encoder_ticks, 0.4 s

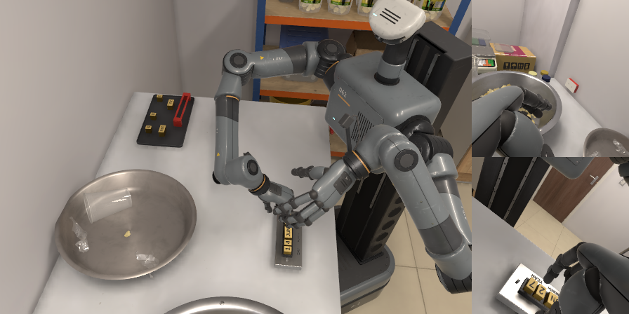R joints 87 36 -97 86 -42 68 79, 388 65 100, -4 2 -100, -86 52 5, 23, tips 17 19 124, 26 73 125, 6 44 75, -13 40 66. L joints 25 67 24 132 -115 96 -80, 479 221 417, 53 -57 -62, -70 -71 6, 96, tips 17 13 122, 29 -106 123, 6 -107 125, -18 -107 121. Torso joints 575. Base. Camera 815 662 1109, -29 -62 -73, -91 41 1
3034,2456,946,3029,1565,2819,2952,23,17,19,124,26,73,125,6,44,75,-13,40,66,2335,2810,2317,3544,736,3135,1143,96,17,13,122,29,-106,123,6,-107,125,-18,-107,121,575,0,0,2048

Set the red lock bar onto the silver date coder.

3033,2503,935,3022,1526,2972,2766,24,17,19,124,25,74,125,6,44,75,-13,41,66,2335,2810,2317,3544,736,3135,1143,96,17,13,122,29,-106,124,6,-107,125,-18,-107,121,575,0,0,2048
